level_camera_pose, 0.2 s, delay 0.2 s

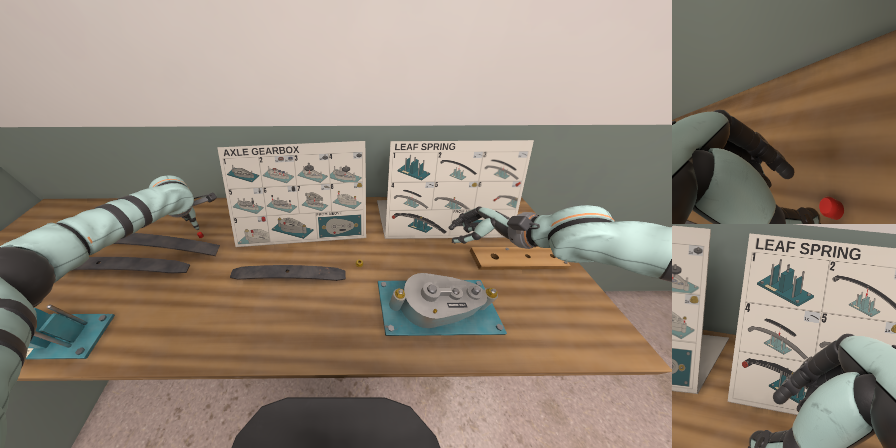R 272 396 348, -63 77 11, 18 1 98, 15, tips 12 20 104, 13 59 105, 5 37 62. L -447 525 500, 0 100 0, 71 0 -70, 17, tips 13 -19 104, 13 -60 105, 5 -37 62. Base. Head 0 41. Camera 587, 0 73 69, 100 0 0
R568599337437577511518501598015t500500500i500500500m500500500 L388631375500600500571500430017t500500500i500500500m500500500 B500500500 E500500

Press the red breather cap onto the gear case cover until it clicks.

L387641375500600501571500429015t500499500i500501500m500500501
